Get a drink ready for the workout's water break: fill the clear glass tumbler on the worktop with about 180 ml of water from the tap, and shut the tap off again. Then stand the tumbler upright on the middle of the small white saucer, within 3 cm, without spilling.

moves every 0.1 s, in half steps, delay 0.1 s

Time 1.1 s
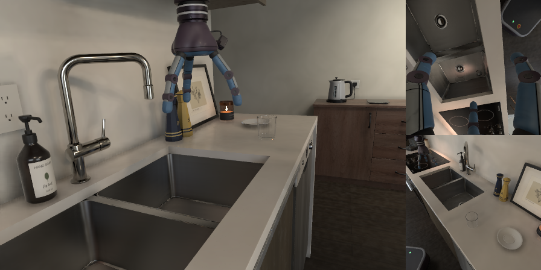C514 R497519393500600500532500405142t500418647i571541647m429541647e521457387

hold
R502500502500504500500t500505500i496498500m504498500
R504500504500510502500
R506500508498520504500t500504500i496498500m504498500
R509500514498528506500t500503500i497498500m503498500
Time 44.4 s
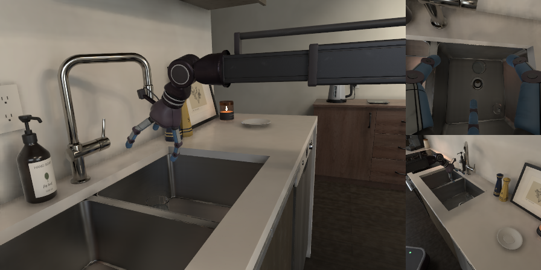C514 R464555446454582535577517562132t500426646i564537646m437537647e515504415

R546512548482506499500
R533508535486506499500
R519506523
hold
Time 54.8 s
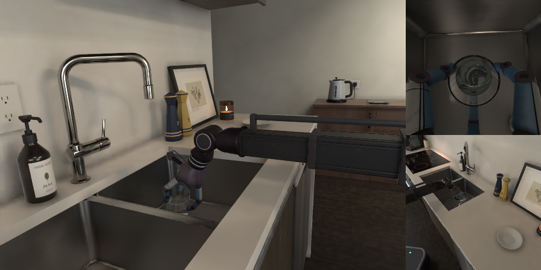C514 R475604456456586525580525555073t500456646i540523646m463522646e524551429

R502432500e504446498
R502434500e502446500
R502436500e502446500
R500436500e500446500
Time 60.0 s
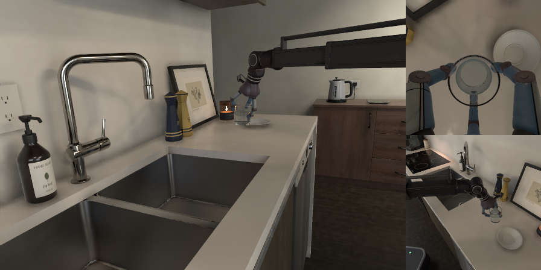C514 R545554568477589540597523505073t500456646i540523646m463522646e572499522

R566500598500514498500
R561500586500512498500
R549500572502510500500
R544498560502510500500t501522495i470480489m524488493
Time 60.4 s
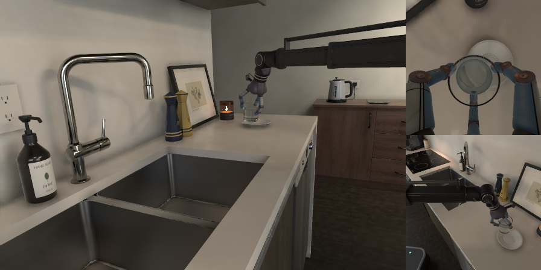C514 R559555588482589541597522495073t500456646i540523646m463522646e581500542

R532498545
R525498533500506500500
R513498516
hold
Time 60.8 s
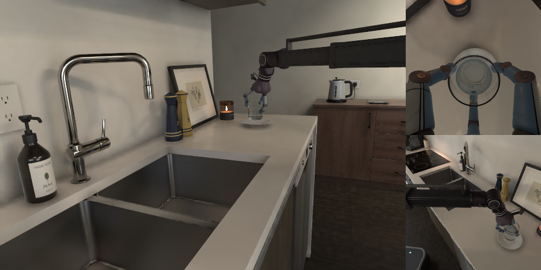C514 R565555597483589542597522491073t500456646i540523646m463522646e585500548

R500498500
hold
hold
hold
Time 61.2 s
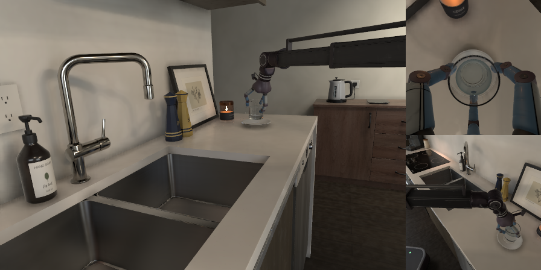C514 R565555597484589542597522491073t500456646i540523646m463522646e584500548

R500500498
hold
R500502498
R500504498
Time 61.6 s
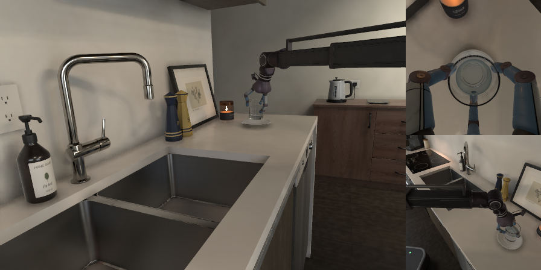C514 R565555597484589542597522491073t500456646i540523646m463522646e584500548

R500504498
R500506498e500508498
R500506498i471479489m523488493e500510502
R500508498e500512502
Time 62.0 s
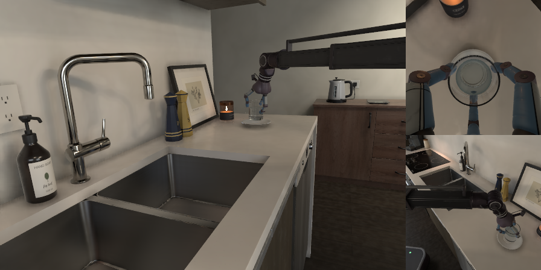C514 R565556597484589542597522491073t500456646i540523646m463522646e584501548

R500508498e500512502
R502510500e500512500
R502510500e500514502
R502510500e500514500
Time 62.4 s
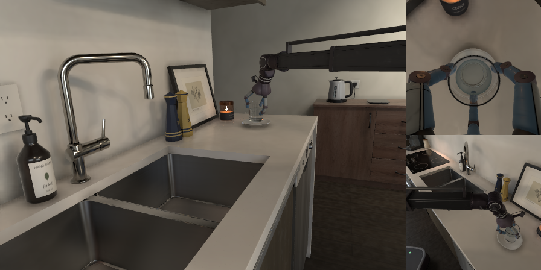C514 R565558597484589542597522491073t500456646i540523646m462522646e584503548

R500510498e500514498
R500510498e500514498
R500512498e500514498
R500512498t501522495i470479489m523489494e500514502
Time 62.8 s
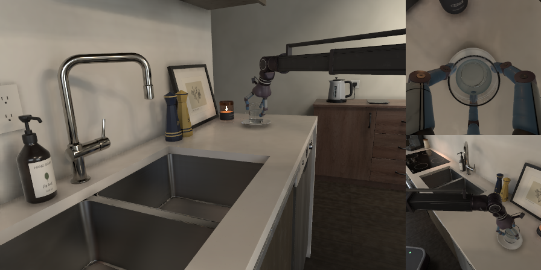C514 R565560597484589542597522491073t500456646i540523646m462522646e585505548

R500510498e500514502
R500510498e500512500
R500508498e500512502
R500496500t501522495i471480490m522489494e500498498
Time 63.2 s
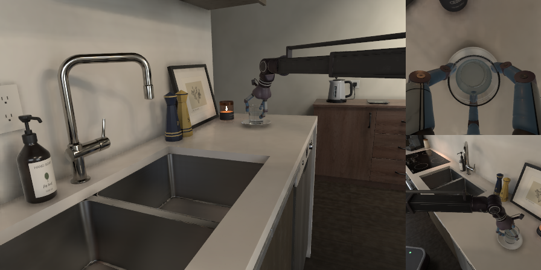C514 R565562597484589542597522491073t500455646i540522646m463522646e584507548

Re500494500
hold
Rt501522494i470480489
hold
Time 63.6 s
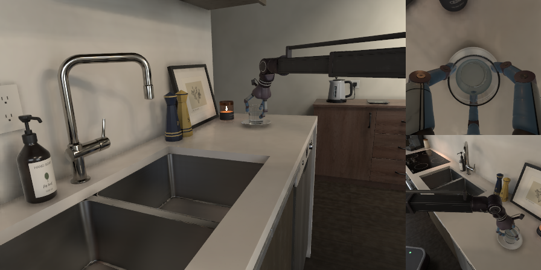C514 R565561597484589542597522491073t500456646i540522646m463522646e584506548

R500500498t501512498i483488496m512494498
Rt500501500i498498500m501499500
R502498496t500499500i501500500m499500500
R502500496t500499500i501500500m499501500
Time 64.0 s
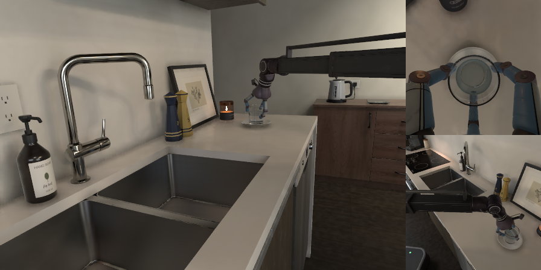C514 R565561597484589542597522491076t500454646i541523647m462522647e584507548

R502500496t500498500i501500500m499501500
R502498494t500498500i501501500m498501500
R504496488502500502500t500492500i506504500m493504500
R509490474508500504500t500487500i512507500m488507500
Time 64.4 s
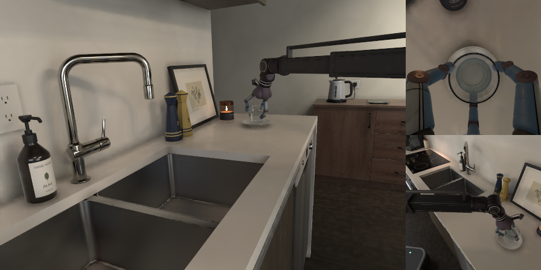C514 R565562597484589542597522491080t500452646i543524647m460523647e585507548

R518484455516500507500t500484500i517511499m485509500
R526474433522502509500t500484500i516509499m484509500
R531468417526502511500t500486501i513507500m485509500
R533464411528502511500t500490500i506503500
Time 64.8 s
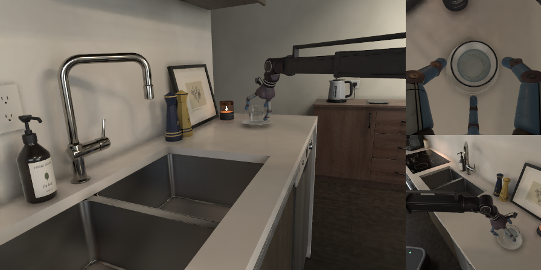C514 R569558588480584551596527493121t500432647i562535646m442534647e591507531

R533462411528500511500t500494500
R535462411526500509500
R533464417524500509500t500499500
R529468425522500507500
